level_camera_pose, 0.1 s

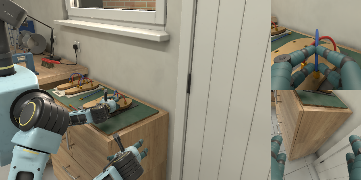R -33 529 693, -4 48 88, 89 -38 24, 112, tips 19 -66 131, 19 66 131, -19 66 131, -19 -66 131. L -126 515 1135, 19 14 97, 98 -1 -19, 0, tips 18 6 130, 19 -7 130, -19 -9 131, -19 11 131. Base. Camera 599, 0 37 93, 100 1 0
R492632423496548588589462524112t500500500i500500500m500500500r500500500 L468629534519514597598499481000t500500500i500500500m500500500r500500500 B500500500

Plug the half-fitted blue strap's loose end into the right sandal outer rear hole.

L468628533519514597598499481017t500510502i500491501m500491500r500507500
